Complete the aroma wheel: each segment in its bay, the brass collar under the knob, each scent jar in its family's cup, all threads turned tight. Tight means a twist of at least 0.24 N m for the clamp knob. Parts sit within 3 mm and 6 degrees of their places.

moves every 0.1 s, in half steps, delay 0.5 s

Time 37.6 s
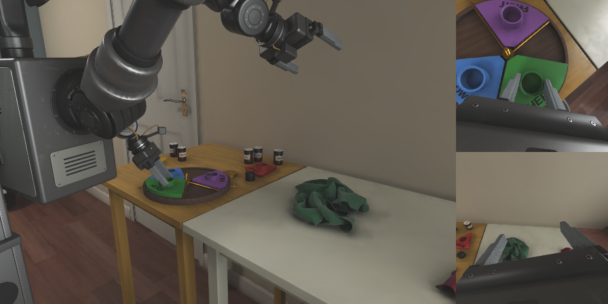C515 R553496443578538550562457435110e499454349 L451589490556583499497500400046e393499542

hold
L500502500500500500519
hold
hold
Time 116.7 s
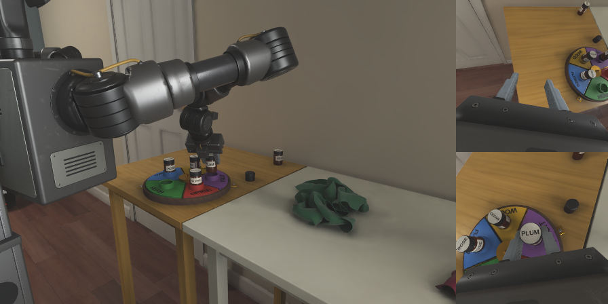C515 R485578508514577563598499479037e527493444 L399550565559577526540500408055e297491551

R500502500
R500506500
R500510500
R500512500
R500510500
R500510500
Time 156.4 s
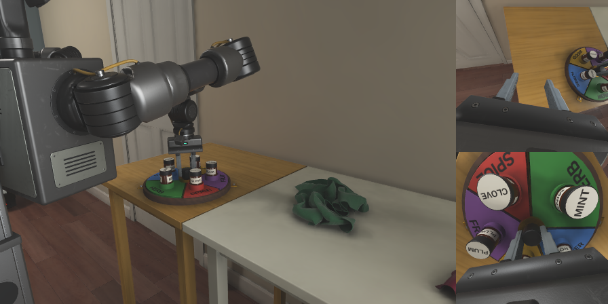C515 R464589505501600500401501490034e507496470 L399550565559577526540500408055e297491551

R500500500500498502509
hold
hold
R500500500500494500500
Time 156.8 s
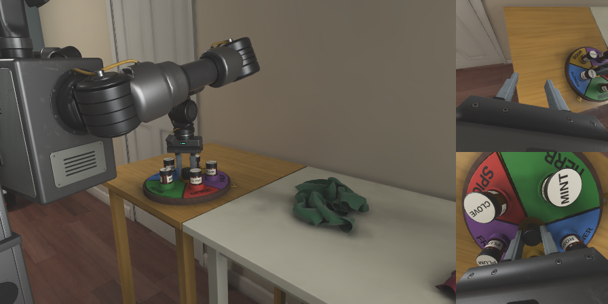C515 R464589505501600500401501512034e507496470 L399550565559577526540500408055e297491551

R498500500500458500500
R498500500500420500500
R500500500500398500500
R500500500500394500500
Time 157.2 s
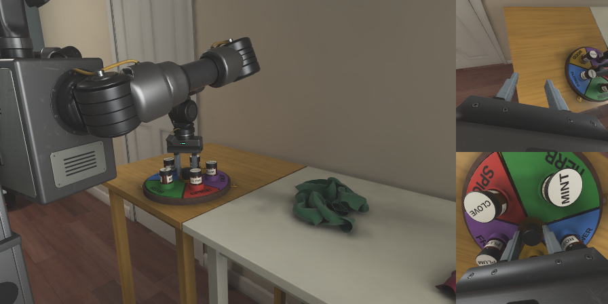C515 R464589505500600500401500511043e507496470 L399550565559577526540500408055e297491551

R500498500500392500500e490480502
R500498500500392500500
R500500498500394500500
R500500498500394500500
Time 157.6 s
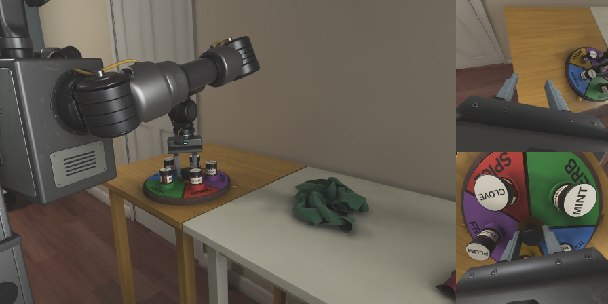C515 R464589505500600500403500474043e507496470 L399550565559577526540500408055e297491551

R500500500500392498500e488480504
R500500500500394498500
R500500500498394500500
R500498500498394500500e490482502
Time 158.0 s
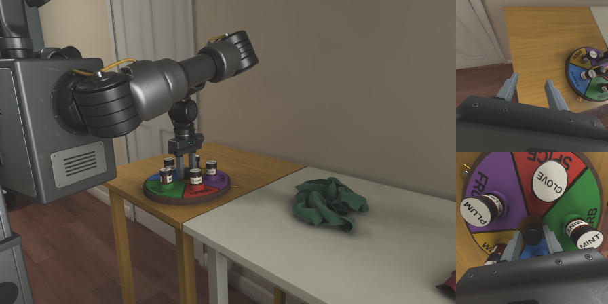C515 R464589505500600500448500415043e506492470 L399550565559577526540500408055e297491551

R500500500500394500500
R498500498500394500500
R500500498500394500500e488482502
R500498500500392500500
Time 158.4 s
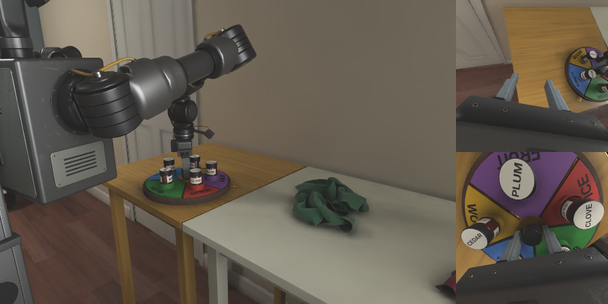C515 R464589505500600500521500402043e504489470 L399550565559577526540500408055e297491551

R500498500500394500500
R500500500500394500500
R500500500500394500500e486482502
R500500498500392500500
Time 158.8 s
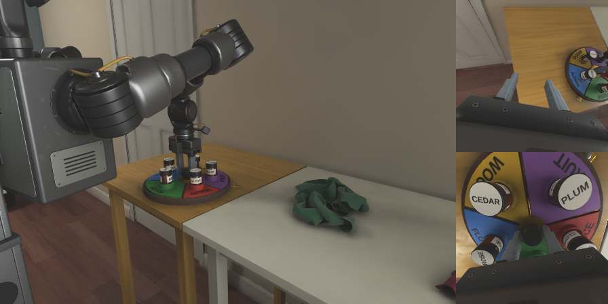C515 R464589505500600500583499444043e502486471 L399550565559577526540500408055e297491551

R500498500500394500500
R500500498498400500500
R502500500498436500500
R502500500500474500500
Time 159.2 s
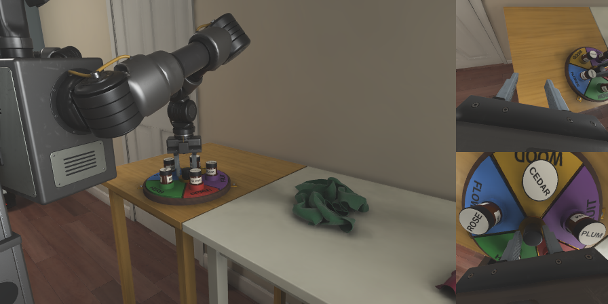C515 R464589505501600500599499517043e500483471 L399550565559577526540500408055e297490551

hold
R500500500500500500485
hold
hold
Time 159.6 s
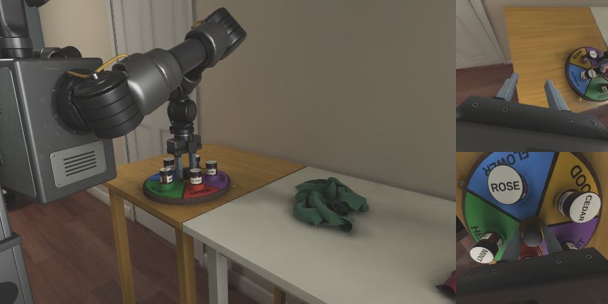C515 R464589505501600500564500577043e498480471 L399550565559577526540500408055e297491551

hold
hold
hold
hold
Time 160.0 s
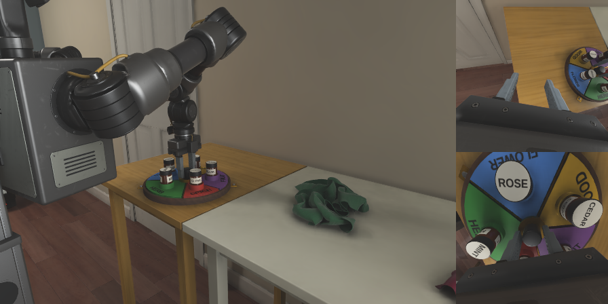C515 R464589505501600500560500580043e497479471 L399550565559577526540500408055e297491551

hold
R500500498500526500500
R500500498500552500500
R500500498502566500500
R498500498502566500500
R498500498502568500500
R498500498502568500500
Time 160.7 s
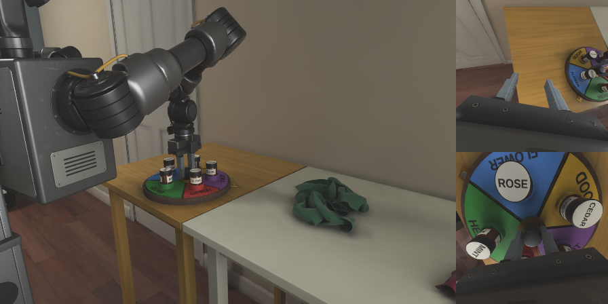C515 R464589505501600500560500580034e497479471 L399550565559577526540500408055e297491551

R498500498502570500500
R498500500502570500500
R498500500502568500500
R498500500502570500500
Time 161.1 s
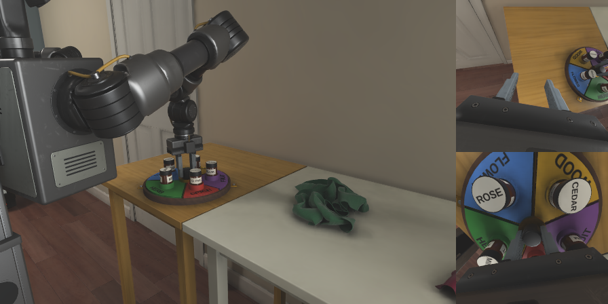C515 R464589505501600500587500550034e499482471 L399550565559577526540500408055e297491551

R498500500502570498500e504506500
R498500500502570498500
R498500500502568498500
R498500500502570498500
